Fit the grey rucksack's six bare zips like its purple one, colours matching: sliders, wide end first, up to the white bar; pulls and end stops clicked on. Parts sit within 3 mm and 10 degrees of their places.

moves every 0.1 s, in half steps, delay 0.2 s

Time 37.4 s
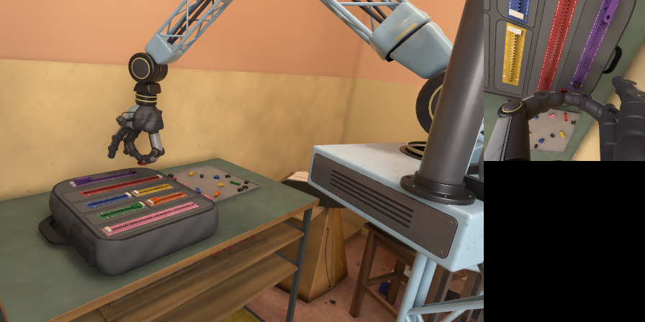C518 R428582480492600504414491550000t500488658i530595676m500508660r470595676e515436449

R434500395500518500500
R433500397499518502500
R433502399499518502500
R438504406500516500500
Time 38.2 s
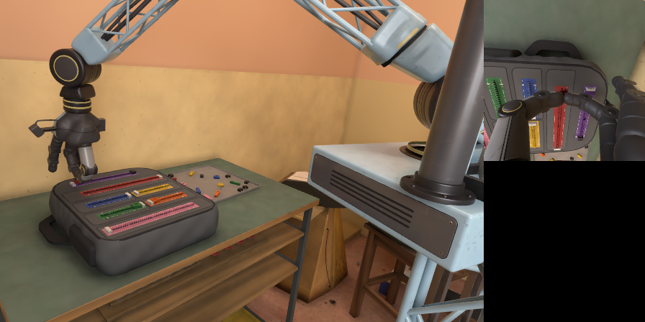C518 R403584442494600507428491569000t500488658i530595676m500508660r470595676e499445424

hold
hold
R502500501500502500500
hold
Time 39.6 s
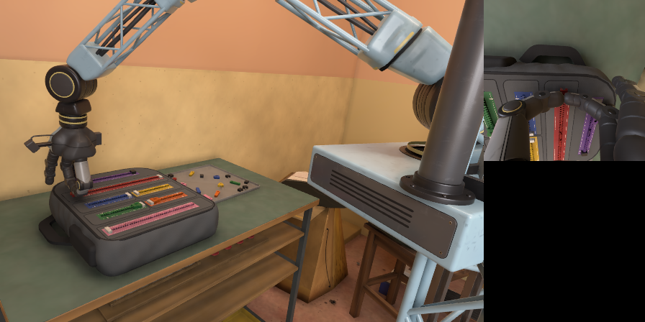C518 R403592442493600506428491569000t500488658i530595676m500508660r470595676e497449425

R520504517
R523504522
R530502530
R545502547
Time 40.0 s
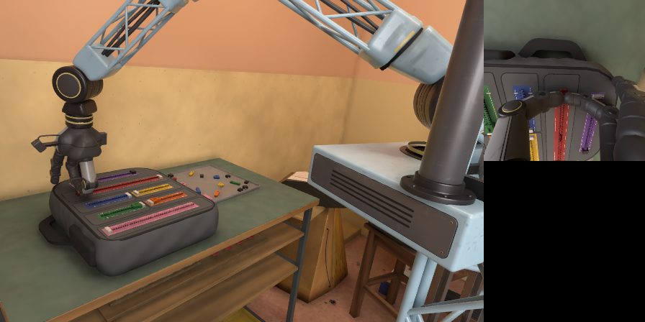C518 R406592445493600506428491569000t500488658i530595676m500508661r470595676e498447427

R558502559
R565502567
R569504572e534476548
R570504573e535476549
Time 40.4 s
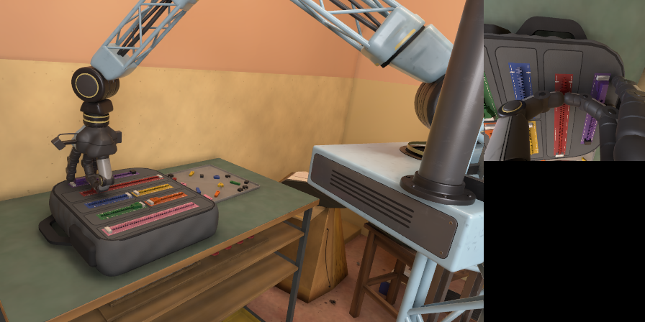C518 R415592454493600506428491569000t500488658i530595676m500508661r470595676e503442433

R570502573e537478548
R569504572e536480545
R569504572e535482544
R565504567e533484540
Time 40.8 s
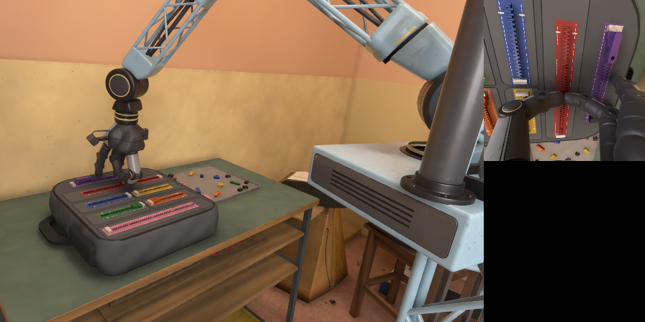C518 R429592468493600506428491569000t500488658i530595676m500508661r470595676e511437443

R557504558e529488535
R539502542e522492524
R527502528e514496515
R512502514e505498506
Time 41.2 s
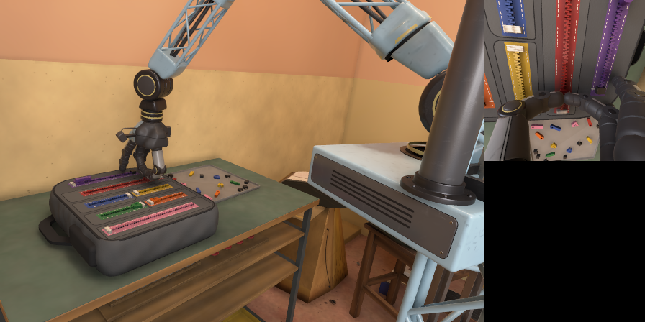C518 R440592479493600506428491569000t500488658i530595676m500508661r470595676e516435449

Re500500503
hold
hold
hold
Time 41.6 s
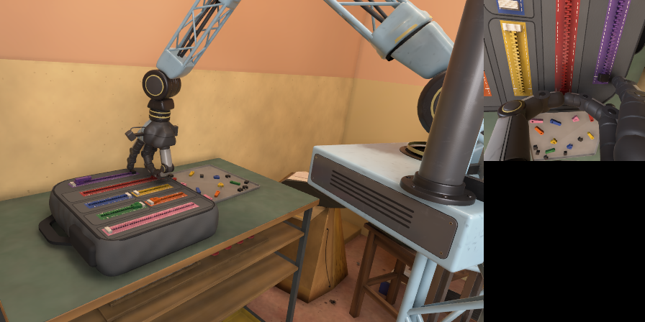C518 R443592483493600506428491569000t500488658i530595676m500508661r470595676e518434451

Rt500503499m500494497
Rt500500501m500499500
Rt500499500m500501500
hold
Rt500498500m500502500
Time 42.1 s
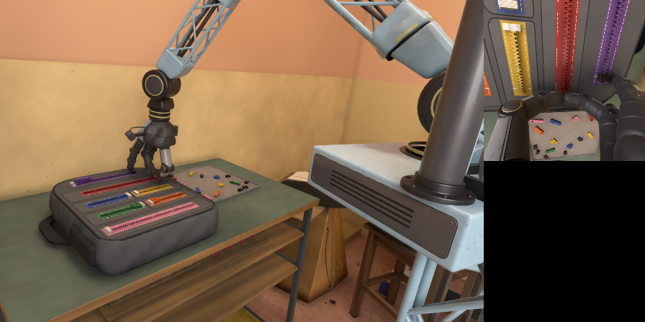C518 R443592483493600506428491569000t500487658i530595676m500509661r470595676e518434451

Rt500498500
Rt500495500m500504500
Rt500494501
Rt500494501
hold
Rt500497501
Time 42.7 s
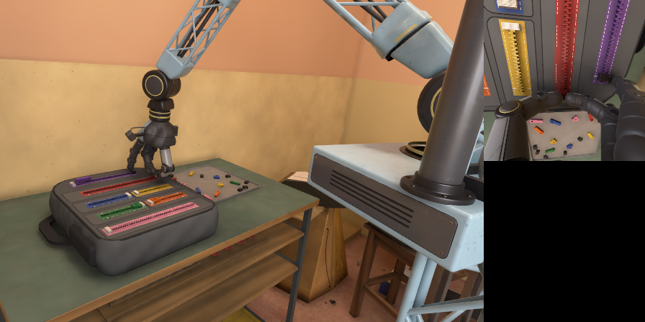C518 R443592483493600506428491569006t500483657i530595676m500513661r470595676e518434451

hold
hold
R502498501m500501500
R505480504500498500500t500496501i500514493m500504499r500514492
R513460510502494501500i500520489r500519489
